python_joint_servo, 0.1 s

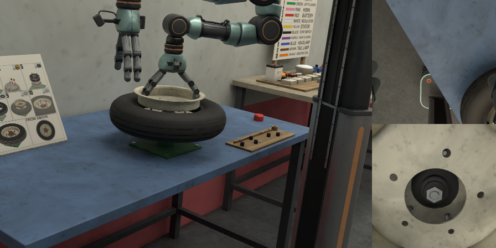R joints -2 -4 98 -4 -95 7, 405 -215 170, 0 0 -100, 99 -12 0, 126, tips 0 -86 134, 12 90 140, -12 89 139. L joints 49 -15 45 -10 -96 101, 638 91 315, 0 0 -100, 0 -100 0, 126, tips 0 75 145, 12 -74 147, -12 -74 147. Torso joints 939. Base. Camera 938 1267 528, -36 -89 -27, -93 35 9
right.servo_j([-0.043, -0.076, 1.703, -0.076, -1.661, 0.115])
right.gripper.move(0.126)
right.move_thumb(0.000, -0.086, 0.134)
right.move_index(0.012, 0.090, 0.140)
right.move_middle(-0.012, 0.089, 0.139)
left.servo_j([0.862, -0.262, 0.791, -0.171, -1.669, 1.756])
left.gripper.move(0.126)
left.move_thumb(0.000, 0.075, 0.145)
left.move_index(0.012, -0.074, 0.147)
left.move_middle(-0.012, -0.074, 0.147)
torso.move(0.939)
base.move(0.000, 0.000, 0.000)

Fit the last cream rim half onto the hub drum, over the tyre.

right.servo_j([-0.045, -0.076, 1.694, -0.076, -1.650, 0.116])
right.move_thumb(0.000, -0.125, 0.095)
right.move_index(0.012, 0.112, 0.113)
right.move_middle(-0.012, 0.128, 0.093)
